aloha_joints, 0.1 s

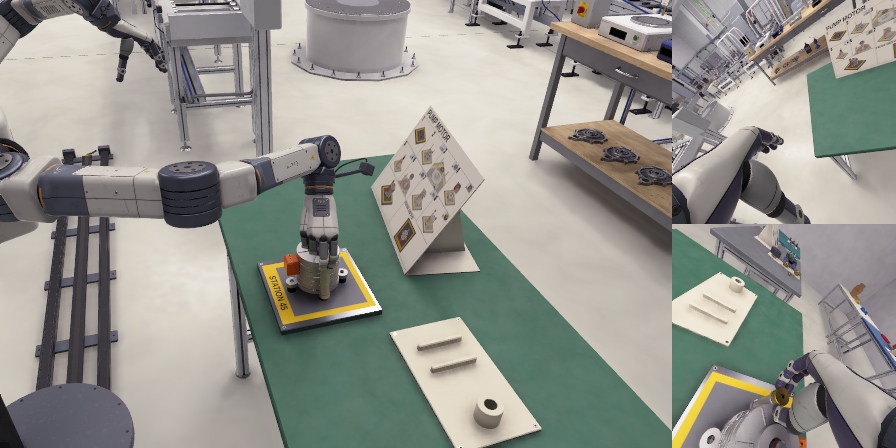R joints 102 57 -111 68 75 -110 136, 529 -561 994, 0 0 -100, -64 -77 0, 18, tips 13 29 124, 24 62 125, 6 62 125, -10 43 56, -22 42 51. L joints 117 34 -80 110 83 -97 74, 495 85 1226, 0 0 -100, -100 0 0, 96, tips 15 12 123, 21 -106 124, 4 -106 125, -13 -107 122, -28 -104 102. Torso joints 693. Camera -127 -1220 1714, 60 58 -56, 71 -70 4
[2.034, 0.600, -1.388, 1.916, 1.456, -1.696, 1.296, 1.00, 0.015, 0.012, 0.123, 0.021, -0.106, 0.124, 0.004, -0.106, 0.125, -0.013, -0.107, 0.122, -0.028, -0.104, 0.102, 1.783, 0.994, -1.945, 1.180, 1.314, -1.916, 2.368, 0.19, 0.013, 0.029, 0.124, 0.024, 0.062, 0.125, 0.006, 0.062, 0.125, -0.010, 0.043, 0.056, -0.022, 0.042, 0.051, 0.693]

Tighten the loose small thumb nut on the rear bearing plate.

[2.034, 0.601, -1.388, 1.916, 1.455, -1.695, 1.296, 1.00, 0.015, 0.012, 0.123, 0.021, -0.106, 0.124, 0.004, -0.106, 0.125, -0.013, -0.107, 0.122, -0.028, -0.104, 0.102, 1.782, 0.992, -1.944, 1.175, 1.317, -1.918, 2.365, 0.04, 0.015, 0.034, 0.123, 0.023, 0.061, 0.124, 0.006, 0.060, 0.124, -0.011, 0.043, 0.055, -0.022, 0.042, 0.050, 0.693]
